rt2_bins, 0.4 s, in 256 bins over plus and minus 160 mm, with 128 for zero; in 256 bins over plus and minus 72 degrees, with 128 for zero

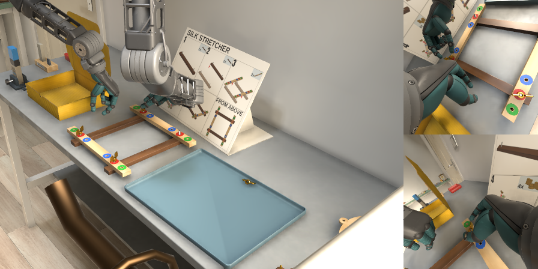R 144 45 866, -68 50 -53, 61 79 -3, 20, tips 15 22 124, 15 72 125, 6 43 74, -10 40 66. L -8 79 862, -40 14 -90, -85 31 43, 10, tips 15 -29 124, 16 -64 125, 6 -43 74, -10 -40 66. Base. Camera -451 -1297 1599, 45 74 -51, 85 -52 0

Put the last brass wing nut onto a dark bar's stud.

0 137 58 131 113 117 117 208 128 129 128 128 128 128 128 128 128 128 128 129 128 128 128 128 128 128 228 128 128 128 128 128 128 128 128 128 128 128 128 128 128 128
